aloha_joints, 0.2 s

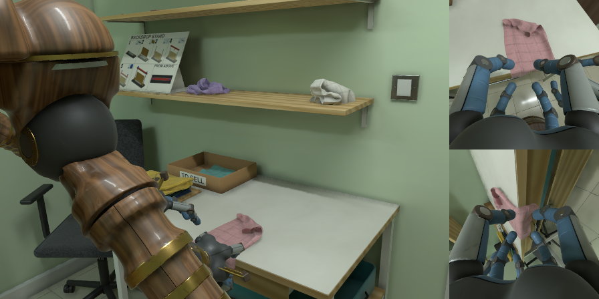R joints 90 50 -140 135 -18 -53 -65, 543 -122 18, 81 29 -52, -55 68 -48, 57, tips 0 -38 179, 38 0 179, 0 38 179, -38 0 179. L joints 46 67 -124 138 -3 -79 -132, 551 14 79, 74 -29 -61, 22 -75 63, 62, tips 0 41 179, 41 0 178, 0 -41 179, -40 0 179. Torso joints 281. Base. Camera -189 -724 617, 76 59 -28, 61 -79 -4
[0.802, 1.169, -2.172, 2.411, -0.056, -1.385, -2.306, 0.32, 0.000, 0.041, 0.179, 0.041, 0.000, 0.178, 0.000, -0.041, 0.179, -0.040, 0.000, 0.179, 1.574, 0.870, -2.448, 2.353, -0.317, -0.920, -1.139, 0.29, 0.000, -0.038, 0.179, 0.038, 0.000, 0.179, 0.000, 0.038, 0.179, -0.038, 0.000, 0.179, 0.281, 0.000, 0.000, 0.000]

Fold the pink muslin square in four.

[0.721, 1.158, -2.080, 2.378, 0.060, -1.492, -2.358, 0.30, 0.000, 0.040, 0.179, 0.040, 0.000, 0.178, 0.000, -0.040, 0.179, -0.039, 0.000, 0.179, 1.568, 0.904, -2.459, 2.364, -0.333, -0.917, -1.101, 0.31, 0.000, -0.039, 0.179, 0.040, 0.000, 0.179, 0.000, 0.040, 0.179, -0.040, 0.000, 0.179, 0.282, 0.000, 0.000, 0.000]
